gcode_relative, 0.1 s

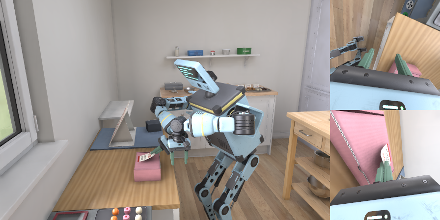R 542 -9 911, 77 -35 -53, 48 -21 85, 0. L 506 250 961, 1 0 -100, 95 -31 1, 60. Base. Camera 1082 1252 1567, -43 -86 -27, -89 45 -3

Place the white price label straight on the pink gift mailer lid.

T1 G91 G1 X-0.6 Y0.5 Z-3.6 A-0.1 B-0.8 C-0.1 S0.3
